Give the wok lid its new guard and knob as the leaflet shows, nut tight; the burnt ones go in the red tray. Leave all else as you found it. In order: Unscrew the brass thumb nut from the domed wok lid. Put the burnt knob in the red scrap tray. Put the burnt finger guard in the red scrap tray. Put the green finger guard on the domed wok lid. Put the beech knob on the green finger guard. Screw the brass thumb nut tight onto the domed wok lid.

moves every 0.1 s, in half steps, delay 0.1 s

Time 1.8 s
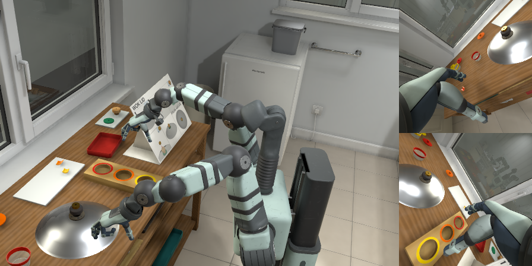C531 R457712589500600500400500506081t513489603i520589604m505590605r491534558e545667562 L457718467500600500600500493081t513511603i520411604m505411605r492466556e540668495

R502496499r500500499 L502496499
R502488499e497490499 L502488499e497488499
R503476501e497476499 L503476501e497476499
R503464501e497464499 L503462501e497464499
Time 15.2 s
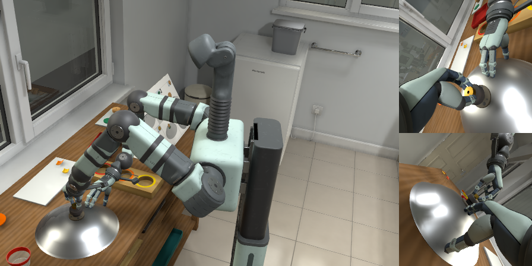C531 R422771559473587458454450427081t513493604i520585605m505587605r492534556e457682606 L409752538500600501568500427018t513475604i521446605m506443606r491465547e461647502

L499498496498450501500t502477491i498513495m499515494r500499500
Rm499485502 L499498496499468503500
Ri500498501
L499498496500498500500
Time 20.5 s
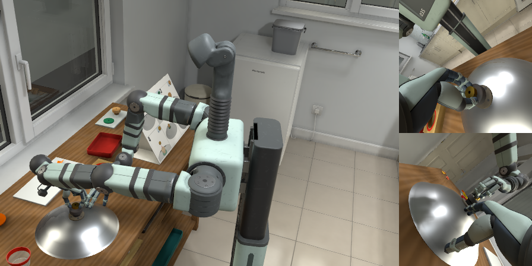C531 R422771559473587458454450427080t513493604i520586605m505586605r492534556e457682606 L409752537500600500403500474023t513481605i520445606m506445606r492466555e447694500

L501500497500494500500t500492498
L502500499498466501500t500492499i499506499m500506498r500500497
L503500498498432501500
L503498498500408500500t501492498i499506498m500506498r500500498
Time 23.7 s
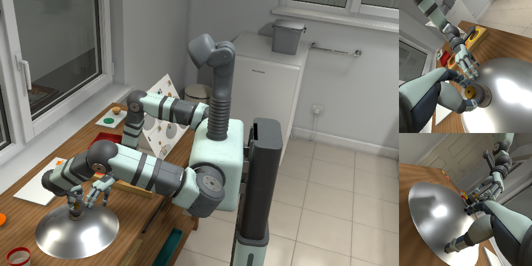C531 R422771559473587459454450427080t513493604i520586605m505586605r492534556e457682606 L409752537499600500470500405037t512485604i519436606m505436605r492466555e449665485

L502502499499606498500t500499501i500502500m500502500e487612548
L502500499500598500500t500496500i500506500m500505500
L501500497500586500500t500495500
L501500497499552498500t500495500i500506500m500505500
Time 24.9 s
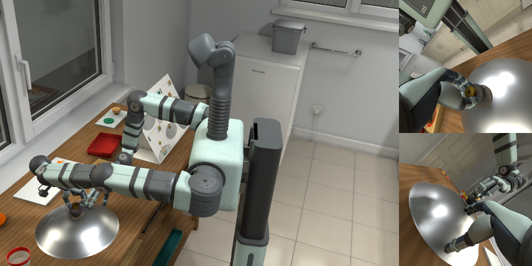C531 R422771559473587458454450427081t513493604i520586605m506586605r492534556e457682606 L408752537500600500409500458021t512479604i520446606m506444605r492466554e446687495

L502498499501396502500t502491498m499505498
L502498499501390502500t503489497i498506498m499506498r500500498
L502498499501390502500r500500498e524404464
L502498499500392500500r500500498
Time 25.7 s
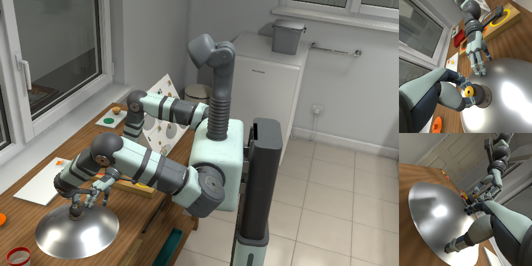C531 R422771559473587458454450427080t513493604i520586605m505586605r492534556e457682606 L409752537500600500530500405020t512478604i520446606m505445605r492466549e453654484

L502498499499392503500i499507498r500499499
L502498499499394503500
L502496499498394501500
L500496500498400501500
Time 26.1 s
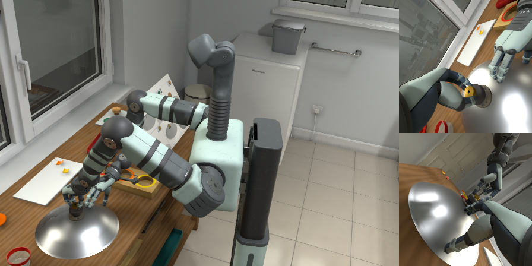C531 R422771559473587458454450427080t513493604i520586605m506586605r492534556e457682606 L409752538500600501593500462020t512478604i520446606m505444605r492465548e460647499

L500496500499412503500t502493499i499506498m500505498r500499499e503526561
Rm499482500 L502498499499446503500t500498500i500502500m500502500r500500499
L503498498500486500500t499500500i500499500m500499500r500501500
L503500498499532498500t500501500r500501501
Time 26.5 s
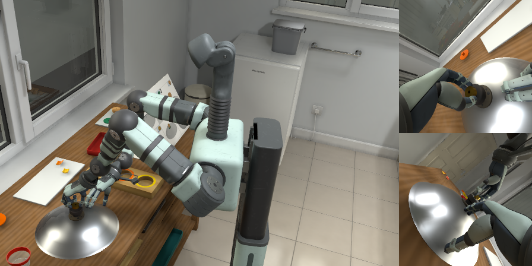C531 R422771559473587458454450427080t513493604i520586605m506586605r492534556e457682606 L409752538499600501599501511021t512478604i521445606m505444605r492465547e460651506

L501500497499568498500i499499500m500499500r500500501
L501502497499592498500t500501500e481492411
Rm499482501 L502502499501602497500t500503500i500498500m500497500
L502502499502608499500t500507500i500492499m500493499r500500502
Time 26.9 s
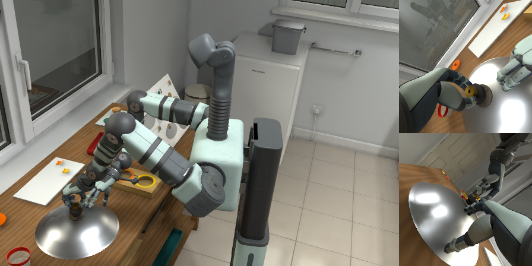C531 R422771559473587458454450427080t513493604i520586605m505586605r492534556e457682606 L409752537500600499592500461024t512479604i520443606m505442606r492465548e457649491

L502500499502608499500t500506500i500491498m500493499r500501504
L499500498502608499500t500503500i500495499m500496500r500501505
Rm500482501 L497500499502610496500i500499500m500499500r500501505
L499502498501610497500
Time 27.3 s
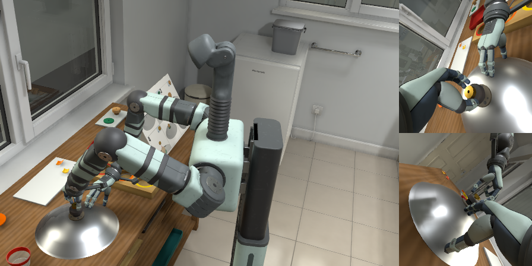C531 R422771559473587459454450427080t513493604i520586605m505586605r492534556e457682606 L409752537499600499547500412037t512485604i520435605m505436605r492466552e454653482

Ri499500500 L499502498502608499500t501500500i500501500r500500502
L500500500502608499500
L502500499501608497500
L503500501499608498500
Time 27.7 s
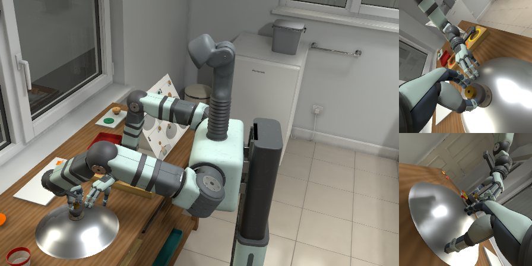C531 R422771559473587459454450427080t513493604i519586605m505586605r492534556e457682606 L408752537499600500460500408036t513485604i520436605m505436605r492466555e447670487

L502502499500606500500t500499500i500501500m500501500
Ri501500500 L501500497500600500500t500496500i500505500m500505500e496608558
L501500497499584498500
L502498499499550498500t500496500i500505500m500505500
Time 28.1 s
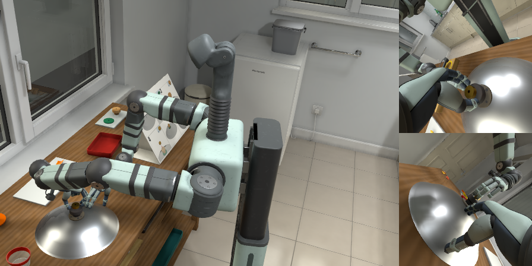C531 R422771559473587458454450427080t513493604i520586605m505586605r492534556e457682606 L408752536499600500408499460032t513483604i520439605m505438605r492466555e446691498

Lt500496500i500505500m500505500
Li500504500m501505500
Lt500497500i500505500m501505500
Lt500496500i500499500m501500500
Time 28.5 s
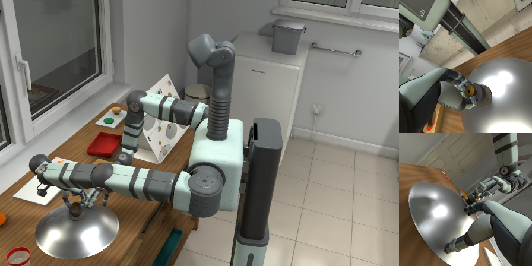C531 R422771559473587459454450427081t513493604i520586605m505586605r492534556e457682606 L408752537500600500403500474023t513479604i520443605m505444605r492466555e447693500

L502500499500500500500t500498499i499501499m500501499
Rm500482501 L501500497500482500500t500494499i499503499m499504499r500500499
L503500498500448500500t501491498i499507499m499506498r500500497
L502500496500416500500t501490498i499506499
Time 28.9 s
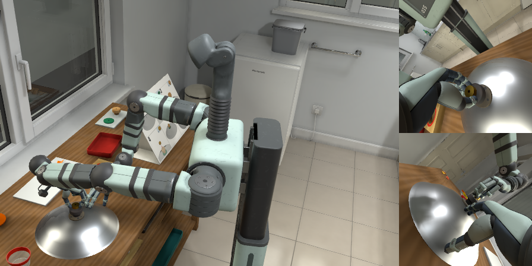C531 R422771559473587458454450427081t513493604i520586605m505586605r492534556e457682606 L408752537500600500406500465022t513478604i520444605m505444605r492466555e447692499

Rm499482501 L503500498500400500500t501489498i499507499m500506498
Rm499482502 L503498498500392500500t502489497m500506498r500500498
L503498498500390500500r500500498e522396461
L502498496500390500500t503488497r500500498
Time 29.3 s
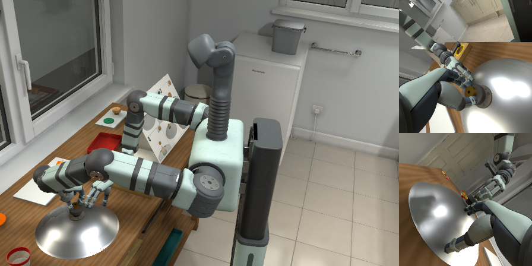C531 R422771559473587458454450427081t513493604i520586605m505586605r492534556e457682606 L409752537500600500453500412020t512478604i520445606m505445605r492466552e447673489

L503498498499392503500
L503500498498392501500r500500498
L503500498498392501500
L503498498498390501500e525458515
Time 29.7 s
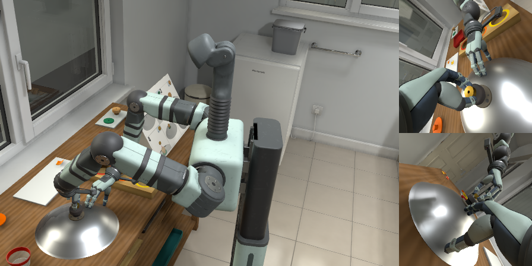C531 R422771559473587458454450427081t513493604i520586605m505586606r492534556e457682606 L409752537500600500539500408020t511478604i520445606m505445605r492466549e454653484

Rm500482501 L503498498498390501500r500499499
L504500499498392501500
L504498499499392503500
L504498499499396503500
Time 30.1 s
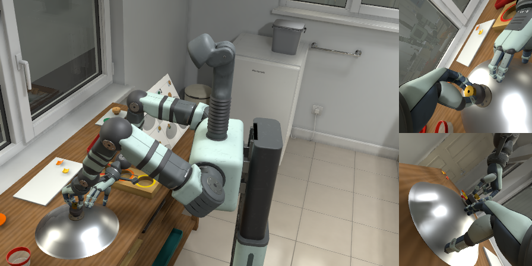C531 R422771559473587458454450427081t513493604i520586605m506586606r492534556e457682606 L409752537500600500593500462020t512477604i520444606m505444606r492465548e459648495

L503498501499404503500t503491498i499508498r500499499
Rm499482500 L503498501498430501500t501495499i499504499m500504499e505524557
L502498499498466501500t499500500i499500500m500501500r500501500
L502500499500510500500t500501500i500499500m500499500r500501501
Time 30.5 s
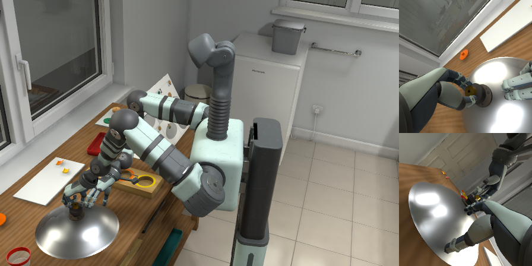C531 R422771559473587458454450427081t513493604i520586605m506586605r492534556e457682606 L409752538500600500599500510021t512477604i521444606m505443606r492465547e461650506

L502500499500550500500t500501500
L502500499499580498500t500501500i500499500m500499500
L501500497501598497500t500501500m500499500
L501500497501606497500t500505500i500495499m500496499
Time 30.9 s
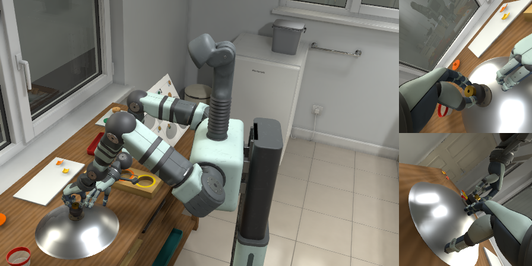C531 R422771559473587458454450427080t513493604i520586605m505586605r492534556e457682606 L409752538500600499592500461025t512478604i520441606m505441606r492466548e458648495

L501502497502608499500t500507500i500493499m500493499r500500503
L500500500502608499500i500495500m500493499r500501505
L499500498502608499500m500498500
L499500498502610499500r500500504
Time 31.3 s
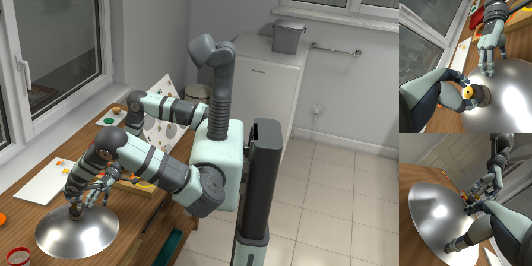C531 R422771559473587459454450427080t513493604i520586605m505585605r492534556e457682606 L409752537500600500547500412037t512484604i520436606m505435605r492466552e455651484

L499502498502610499500
L500502500501610497500r500500502
Rm500483501 L500502500501608497500i500501499
L502500499502606499500
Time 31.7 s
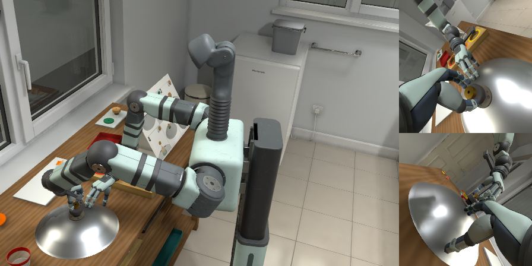C531 R422771559473587459454450427080t513493604i520586605m505585605r492534556e457682606 L409752537500600500469500405037t512485604i520436606m505436605r492466555e449663485

L502500499500606500500
L502500499499604498500t501497500i500504500m500504500e491610554
L502500499499596498500t501495500m500505500
L502498499499570498500i500504500m500505500
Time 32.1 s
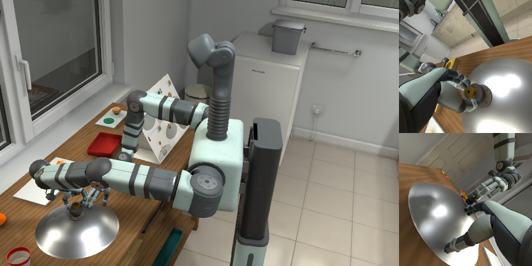C531 R422771559473587459454450427080t513493604i520586605m505585605r492534556e457682606 L408752537500600500412500453034t512484604i520438605m505438605r492466555e445683493

L502498499500532500500t500496500i500504500m500505500
L503498498500508500500t500496500i500504500m500505500
Lt500496500i500504500m500505500
Lt500501500i500504500m500505500
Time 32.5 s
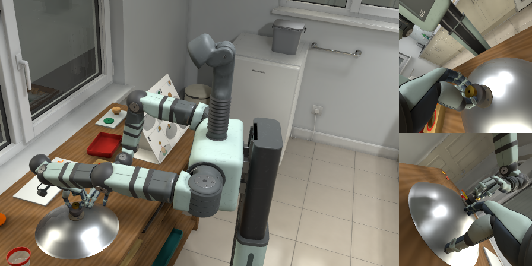C531 R422771559473587459454450427081t513493604i520586605m505586605r492534556e457682606 L408752537500600500403500474023t513480605i520444605m505444606r492466555e447693500

L502500499t500501500i500504500m500500499
L502500499500494500500t500497499i499500500m500502499
L501500497500464500500t501492498i499502499m500504498r500500499
L501500497498430501500t501488497i499504498m500506498r500500497
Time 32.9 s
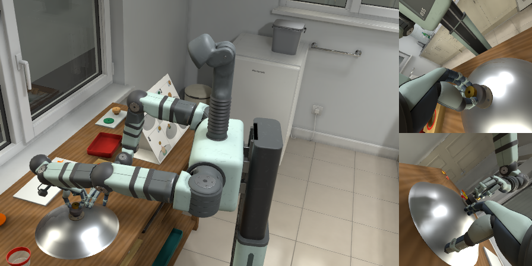C531 R422771559473587458454450427081t513493604i520586605m506586605r492534556e457682606 L408752537500600500407500464022t512479604i520445605m505445605r492466555e446690498

L503500498500408500500t501488497i499506498m500506498
L503498498500396500500t501489498
L502498499500392500500t502489498r500500498
Rm499483501 L502498499500392500500i499504499r500500498
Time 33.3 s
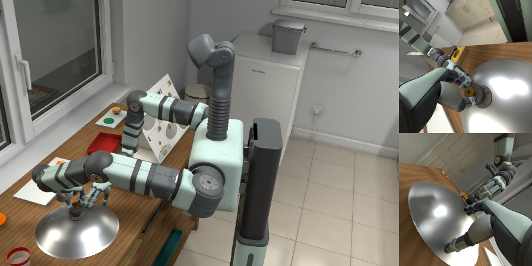C531 R422771559473587458454450427080t513493604i520586605m506586605r492534556e457682606 L409752537500600500452500412020t511478604i520446605m505446605r492466552e447670488

L502498499501390502500r500500498
L502498499499390503500e530428480
L503498498498390501500t503489498r500500498
L503498498498392501500
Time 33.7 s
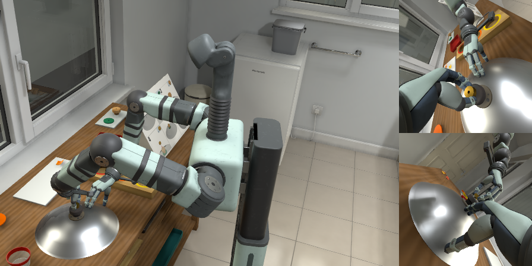C531 R422771559473587458454450427080t513493604i520586605m505586605r492534556e457682606 L409752537500600500529500404020t511478604i520445605m505445605r492466550e453654484

L502498499498390501500
L503498501498390501500t504491498i499506499m500508498r500499498
L503498501499392503500
L502498499499394503500
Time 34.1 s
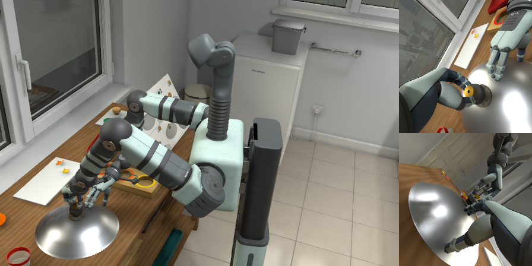C531 R422771559473587458454450427080t513493604i520586605m505586605r492534556e457682606 L409752537500600500584500445020t512477604i520445605m505444606r492466548e457648490

L502498499499400503500
L503498501499414503500t501493498i499505498m500506497r500499500e503526558
L503498501498446501500t500497499i500502499m500502499
L503498501500486500500t499500500i500499500m500499500r500501500
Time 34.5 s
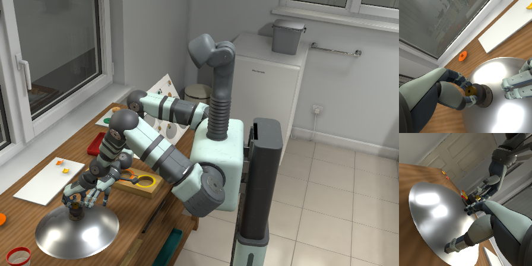C531 R422771559473587458454450427081t513493604i520586605m505586605r492534556e457682606 L409752537500600500599500511021t512478604i520444605m505445606r492465547e460651506

L502500499500532500500t500501500r500501500
L502500499499568498500i500499500m500499500
L503502498501592497500t500501500i500499500
L502502499501602497500t500503500i500497500m500497500e477504402
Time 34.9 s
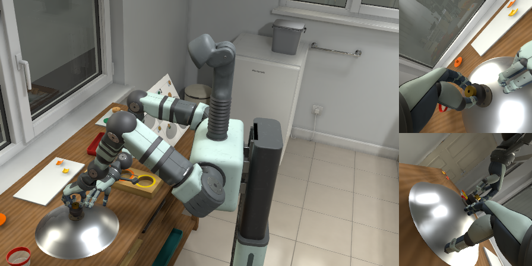C531 R422771559473587458454450427081t513493604i520586605m505586605r492534556e457682606 L409752538500600499595500470024t512479604i520442606m505442606r492466547e459648497

L501500497502608499500t500506500i500494500m500493499r500500502
L501500497502610499500i500494500m500492499r500501505
L499500498502610499500i500496500m500496499r500500506
L499500498502608499500i500499500r500501505
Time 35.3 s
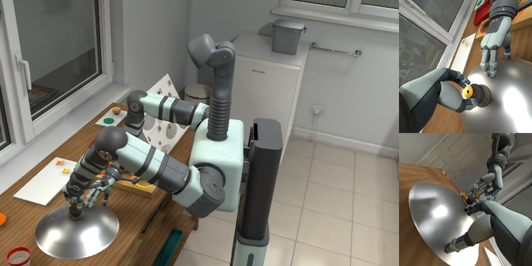C531 R422771559473587459454450427081t513493604i520586605m505586605r492534556e458682606 L409752537500600499554500416036t512484604i520436606m505435606r492466551e455651484

L499502498502608499500m500502500r500500503
L499502498502608499500r500500502
L500502500501606497500
L502500499499606498500
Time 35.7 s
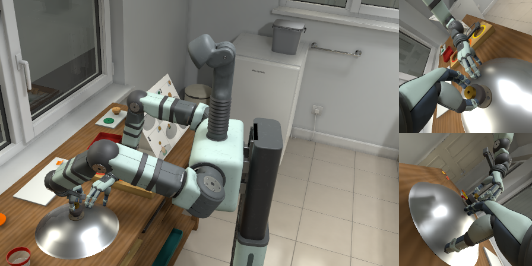C531 R422771559473587459454450427081t513493604i520586605m505586605r492534556e457682606 L409752537499600500479500402036t512485604i520436606m505436605r492466555e450661483

L503500501500608500500
L502500499500608500500t500498500i500503500m500502500
L501502497499600498500t500495500i500506500m500505500
L501500497499584498500i500506500m500505500
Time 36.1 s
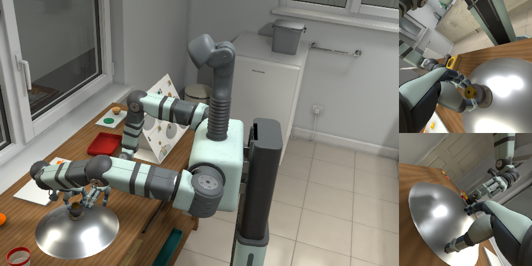C531 R422771559473587458454450427081t513493604i520586605m505586605r492534556e457682606 L408752537499600500416499446034t512484604i520437606m505438605r492466555e446680492

L502498499499550498500t500496500i500506500m500505500
Rm500483501 L502498499499518498500t500496500i500506500m500505500
Lt500496500i500506500m500505500
Lt500496500i500502500m500505500
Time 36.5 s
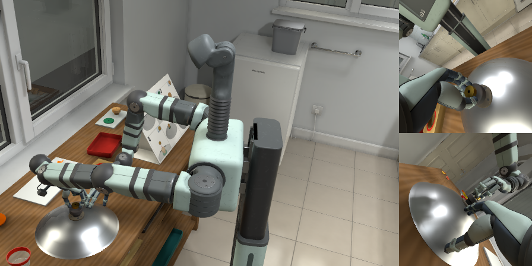C531 R422771559473587458454450427081t513493604i520586605m505586605r492534556e457682606 L408752537500600500403500474022t512479605i520444606m505444606r492466555e447694501

L502500499500494500500t501498499i499503499m500501499
L502500499500464500500t501493498i499505498m500503498r500500499e491462470
L502500496498430501500t501489497i499508498m500505498r500500497
L502498496499406503500t501488497
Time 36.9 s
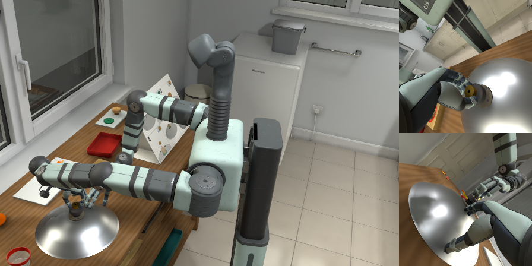C531 R422771559473587458454450427081t513493604i520586605m506586605r492534556e457682606 L408752537500600499413499451021t512478604i520445606m505445605r492466554e446686495

L502498496501396502500m500505498
L502498496500390500500t504489497r500500498
L503498498500390500500r500500498
L503498498500390500500r500500498
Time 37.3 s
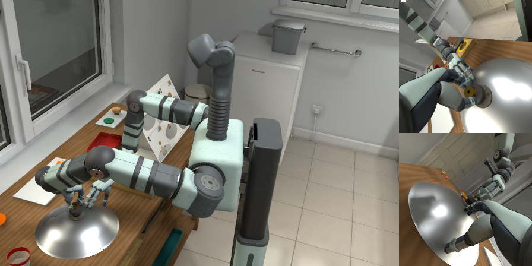C531 R422771559473587458454450427081t513493604i520586605m506586605r492534556e457682606 L408752537500600500471500404020t511479604i521446606m505445605r492466551e449665486

L503498498500392500500
L503498498498392501500r500500498
L505498497498390501500
L505498497499390503500e524460525
